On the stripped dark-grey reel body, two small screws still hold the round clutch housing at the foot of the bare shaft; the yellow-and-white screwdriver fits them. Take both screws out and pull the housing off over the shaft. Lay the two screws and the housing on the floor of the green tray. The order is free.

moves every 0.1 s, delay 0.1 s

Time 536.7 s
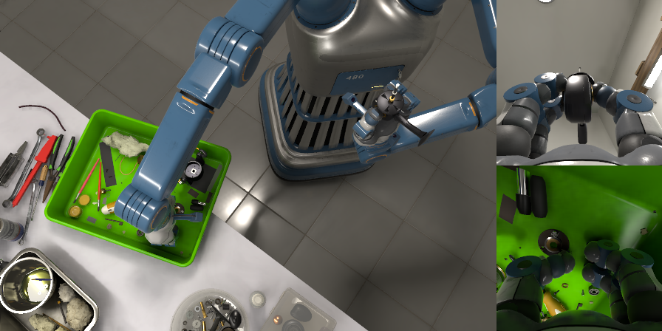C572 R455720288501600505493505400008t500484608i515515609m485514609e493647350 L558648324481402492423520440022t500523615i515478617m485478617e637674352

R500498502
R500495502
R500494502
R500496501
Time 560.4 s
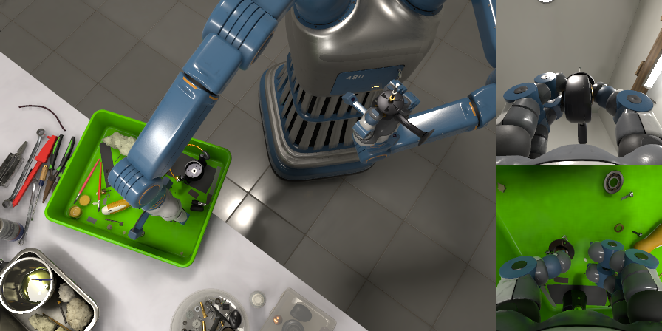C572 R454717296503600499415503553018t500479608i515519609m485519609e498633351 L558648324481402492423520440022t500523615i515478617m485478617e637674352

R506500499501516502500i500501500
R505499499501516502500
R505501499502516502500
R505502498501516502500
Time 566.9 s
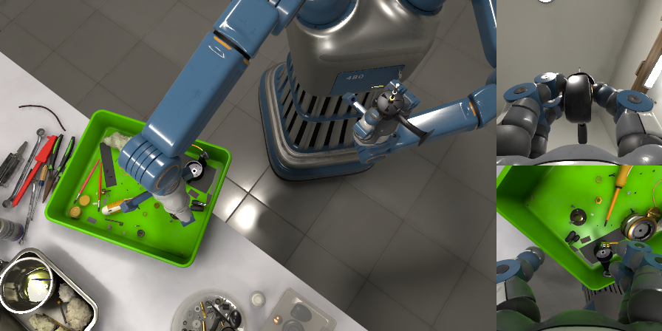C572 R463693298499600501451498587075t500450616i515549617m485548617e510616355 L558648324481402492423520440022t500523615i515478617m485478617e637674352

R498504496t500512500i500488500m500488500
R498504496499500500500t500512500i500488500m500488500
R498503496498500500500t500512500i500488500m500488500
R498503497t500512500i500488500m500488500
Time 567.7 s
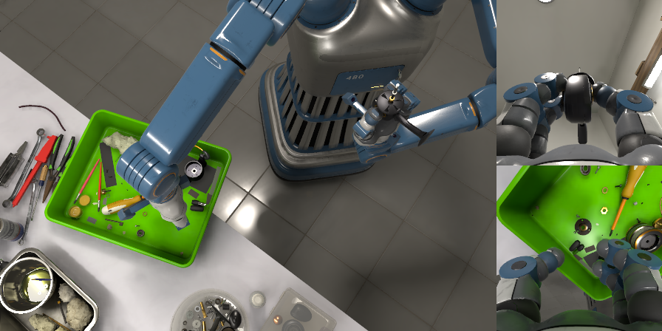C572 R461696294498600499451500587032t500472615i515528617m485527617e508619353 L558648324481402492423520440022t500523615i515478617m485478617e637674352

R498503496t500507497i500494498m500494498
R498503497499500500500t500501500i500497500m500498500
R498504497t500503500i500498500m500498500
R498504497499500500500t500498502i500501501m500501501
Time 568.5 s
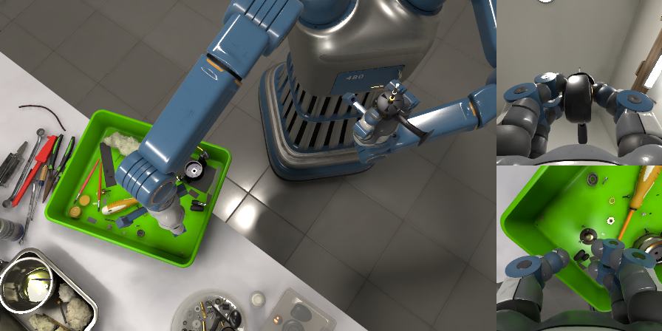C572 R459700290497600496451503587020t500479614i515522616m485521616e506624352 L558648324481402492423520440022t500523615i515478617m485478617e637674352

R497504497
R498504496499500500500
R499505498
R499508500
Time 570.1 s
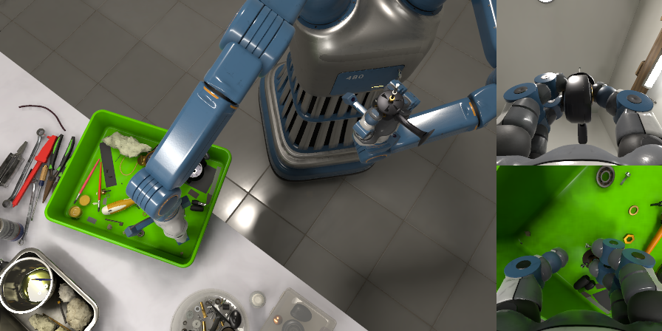C572 R459717289498600495451504587025t500476616i515523618m485523617e504633348 L558648324481402492423520440022t500523615i515478617m485478617e637674352

hold
hold
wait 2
R501498500500504500500
R503497501500509501500
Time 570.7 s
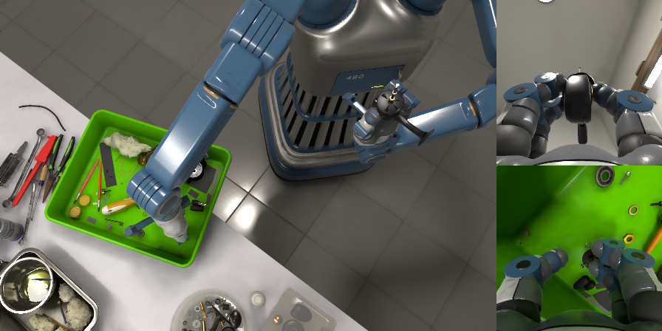C572 R459717289497600494451504587025t500476616i515523618m485523617e504633348 L558648324481402492423520440022t500523615i515478617m485478617e637674352

R505498502500512502500
R506499502500513502500
R505500502500511502500
R504501501500508502500
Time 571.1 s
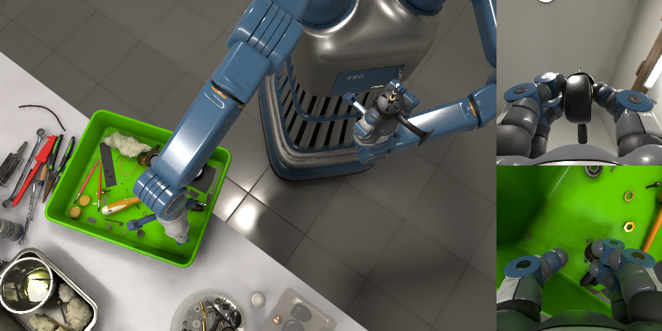C572 R460716289494600495466503594025t500476616i515523618m485523617e508631348 L558648324481402492423520440022t500523615i515478617m485478617e637674352

R502502501501505501500
R501503501
R500503500500500500500
R500502500
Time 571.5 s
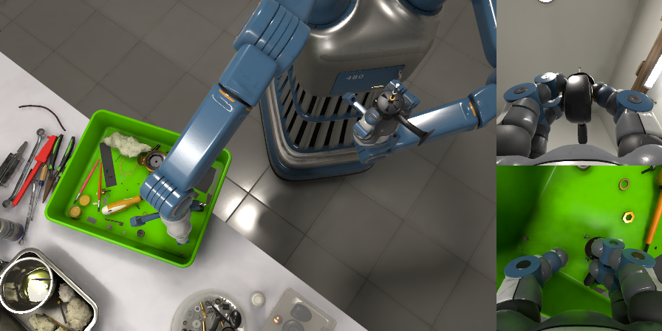C572 R461717289492600496474501597025t500476616i515523618m485523617e510632347 L558648324481402492423520440022t500523615i515478617m485478617e637674352

R499501501
R497500501
R496500501
R496499501
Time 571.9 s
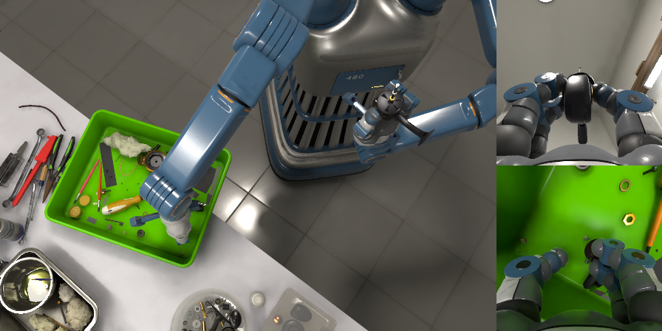C572 R461718290492600496474502596025t500476616i515523618m485523617e509632347 L558648324481402492423520440022t500523615i515478617m485478617e637674352

R498498501
R499496501
R500492501
R499487500
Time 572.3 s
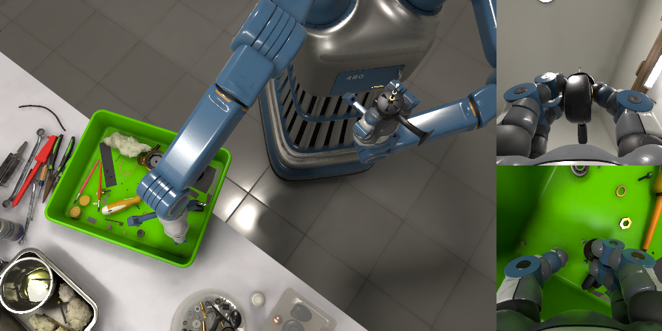C572 R460718290492600496474502596025t500476616i515523618m485523617e509632347 L558648324481402492423520440022t500523615i515478617m485478617e637674352

R498484500
R498483501
R499489501
hold
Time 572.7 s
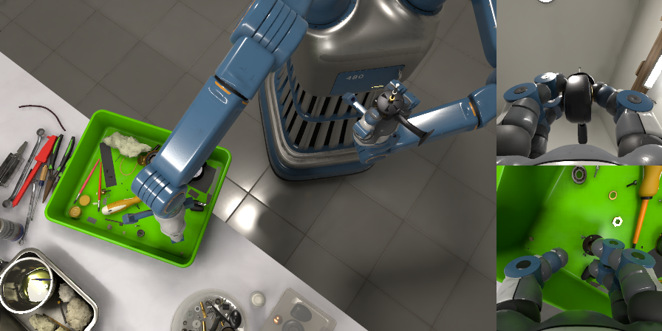C572 R459711290492600496474502596025t500476616i515523618m485523617e509629348 L558648324481402492423520440022t500523615i515478617m485478617e637674352

hold
R500500501
hold
hold
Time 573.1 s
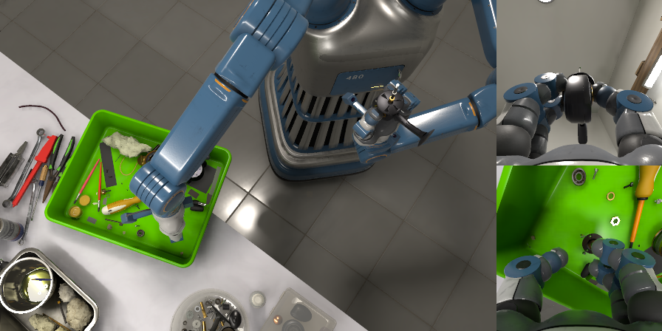C572 R459710290492600496474502596025t500476616i515523618m485523617e509629348 L558648324481402492423520440022t500523615i515478617m485478617e637674352

R499500502501498499500
R498501505502495498500
R497502509503493498500
R496502511503491498500
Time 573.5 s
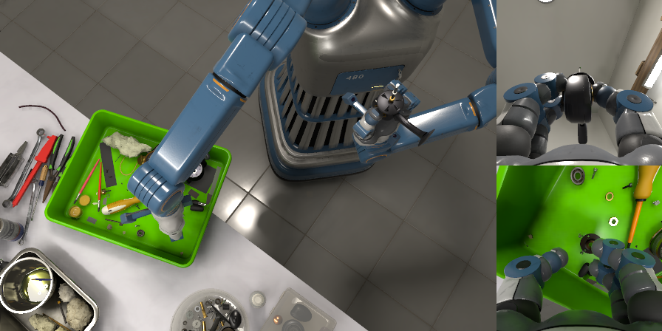C572 R459711291494600498470501595025t500476616i515523618m485523617e508629349 L558648324481402492423520440022t500523615i515478617m485478617e637674352

R496504511504491498500
R496506510504492498500
R497508508503493498500
R498509507502495499500
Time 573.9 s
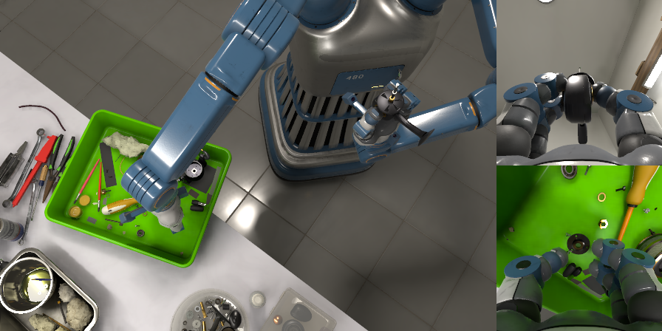C572 R457713295497600502458496591025t500476616i515523618m485523617e505630349 L558648324481402492423520440022t500523615i515478617m485478617e637674352

R499509504501497499500
R499507502501498500500
R499505501
R500504501500500500500
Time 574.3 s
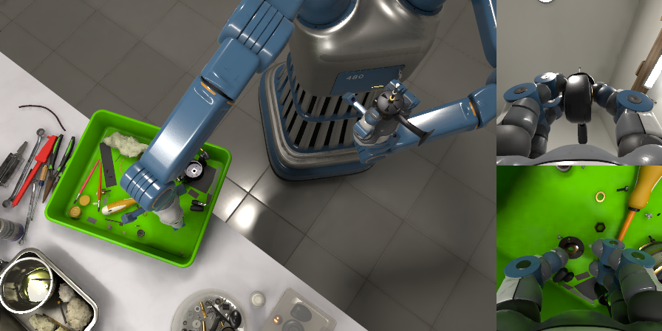C572 R456717297498600505453495588025t500476616i515523618m485523617e504632349 L558648324481402492423520440022t500523615i515478617m485478617e637674352

R500503501
R500502500
R500501501
R499500503
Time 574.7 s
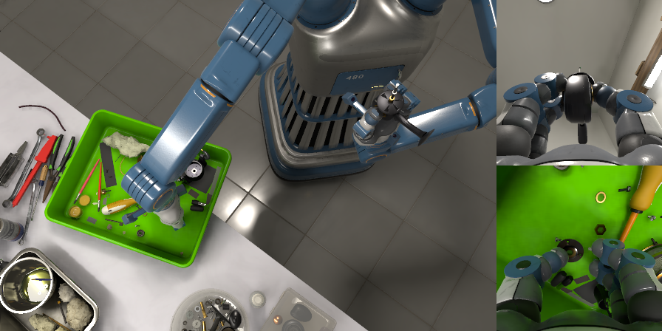C572 R456718297498600505453495588025t500476616i515523618m485523617e504633349 L558648324481402492423520440022t500523615i515478617m485478617e637674352

R499499504
R499499505
R499499505
R499499504
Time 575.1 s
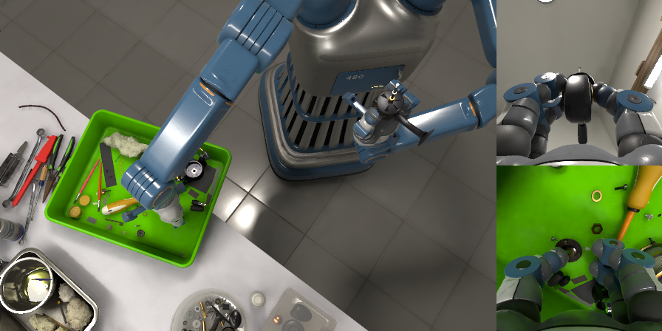C572 R456718299498600505453495588025t500476616i515523618m485523617e503632349 L558648324481402492423520440022t500523615i515478617m485478617e637674352

R499498502
R500495500
R500491499
R500486499
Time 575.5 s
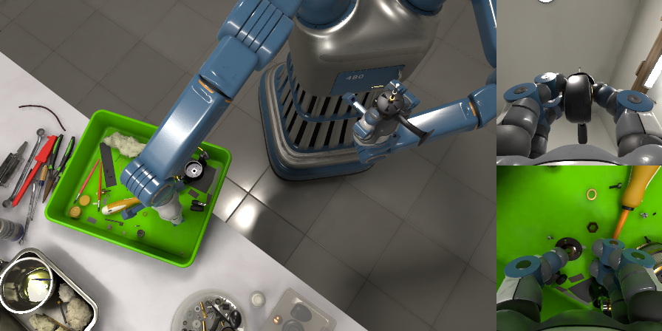C572 R456717300498600505453495588025t500476616i515523618m485523617e504631350 L558648324481402492423520440022t500523615i515478617m485478617e637674352

R501483500
R501482499
R500488499
R500496500
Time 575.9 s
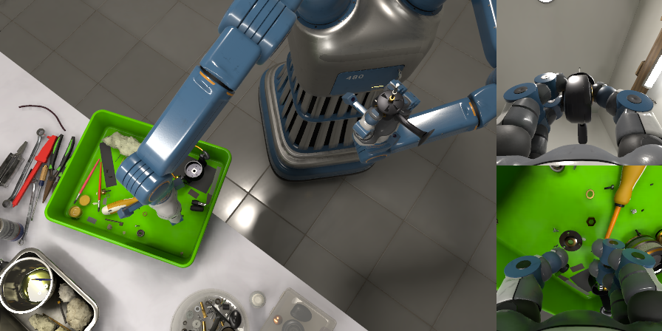C572 R456710299498600505453495588025t500476616i515523618m485523617e504627351 L558648324481402492423520440022t500523615i515478617m485478617e637674352

hold
hold
R501491501t500498500i500502500m500502500 L497500502498495497500
R503482502 L494500503496490494500
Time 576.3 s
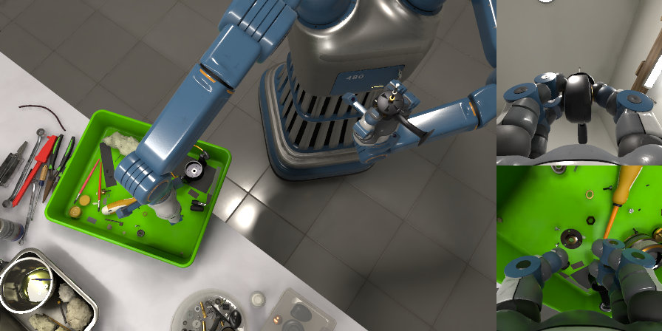C572 R456709299498600505453495588025t500476616i515523618m485523617e504627351 L558648324481402492423520439022t500523615i515478617m485478617e637674352

R504473503i500501500 L491501505494485491500
R506466504500499500500 L487503506492480487500
R512459507502496501500 L486505505489475484500
R519455509504492502500e521472512 L487506504487472483500
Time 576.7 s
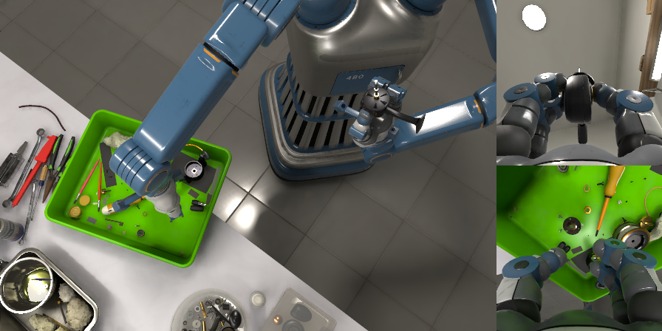C572 R458696300497600505452494587028t500474616i515524618m485525617e506620354 L553649325466406495446524419022t500523615i515478617m485478617e639672352

R525454511505488503500 L489508504485472483500e510483501
R529457512506486504500 L490509503483472483500e509482501
R531458513506484504500 L492509501481473484500
R532459513507484504500 L495509499479474484500
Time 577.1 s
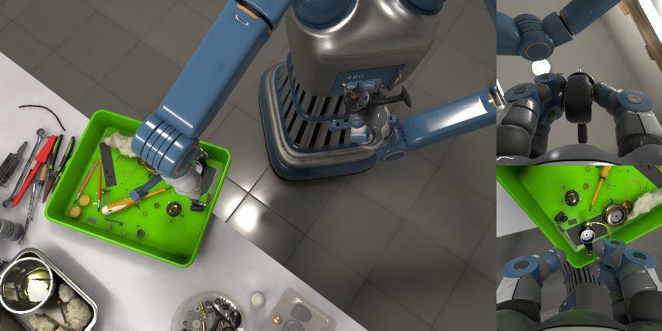C572 R470677305491599511437486576028t500474616i515524618m485525617e516607360 L548653327445417497490509401022t500523615i515478617m485478617e643665352

R531458513507484505500 L497509499478474485500
R531459513507484505500 L498510498478475485500
R532459513507484504500 L501509497477476485500
R533461513507484504500 L503508496475477485500
